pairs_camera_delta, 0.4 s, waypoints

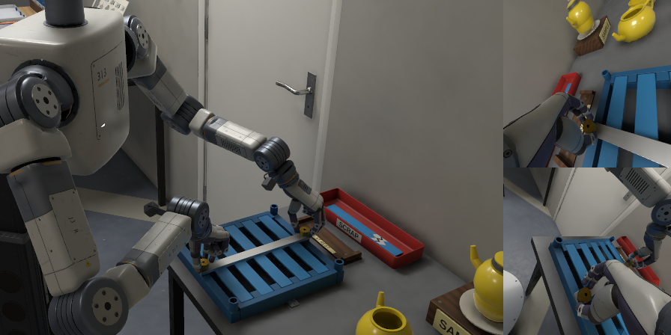R -113 224 1370, -5 89 46, 39 -40 83, 34, tips 15 22 125, 24 71 125, 6 71 125, -10 40 66, -21 39 60. L 138 163 1510, -5 88 48, -96 -17 22, 19, tips 15 -29 124, 24 -63 125, 5 -63 125, -10 -41 57, -22 -41 51. Base. Camera 1663, 5 -88 -47

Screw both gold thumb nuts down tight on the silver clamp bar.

R: position x=+2 y=+0 z=-1 rotation rx=+2.6 ry=-38.3 rz=-20.1 grip=+1 thumb thumb_x=+0 thumb_y=+0 thumb_z=+0 index index_x=+0 index_y=+0 index_z=+0 middle middle_x=+0 middle_y=+0 middle_z=+0 ring ring_x=+0 ring_y=+0 ring_z=+0 little little_x=+0 little_y=+0 little_z=+0 | L: position x=+0 y=-1 z=-1 rotation rx=-2.9 ry=+38.1 rz=+20.3 grip=-15 thumb thumb_x=+2 thumb_y=-23 thumb_z=-8 index index_x=-1 index_y=+10 index_z=-3 middle middle_x=+0 middle_y=+11 middle_z=-5 ring ring_x=+0 ring_y=-2 ring_z=-1 little little_x=+0 little_y=+0 little_z=+1 | base forward=+0 left=+0 turn_left=+0.0
